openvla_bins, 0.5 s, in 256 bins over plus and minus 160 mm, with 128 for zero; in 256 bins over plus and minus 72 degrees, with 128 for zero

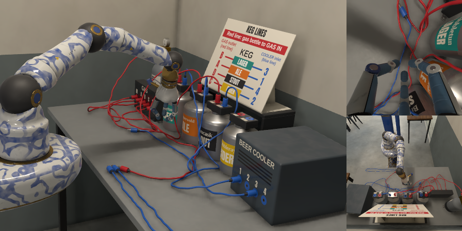R -38 1 1776, -15 79 60, 91 -12 39, 23, tips 0 -20 147, 17 9 147, -16 10 147. Base. Camera 1478, 6 -94 -33

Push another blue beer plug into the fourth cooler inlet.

139 141 142 127 128 131 41 128 128 128 128 128 128 128 128 128 128 128 128
